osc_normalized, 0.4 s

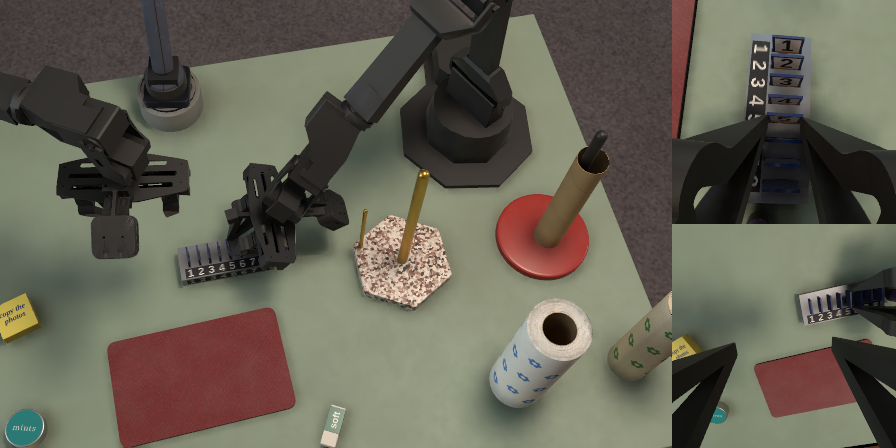R 286 -4 184, -1 0 -100, -1 100 0, 66. L 269 109 44, 7 -51 -86, -99 -17 2, 23. Camera 777 196 1149, -44 5 -90, 4 100 3

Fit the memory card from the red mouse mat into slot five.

[0.000, 0.000, 0.000, 0.000, 0.000, 0.000, -1.00, 0.001, 0.002, -0.005, 0.000, 0.001, 0.005, -0.14]
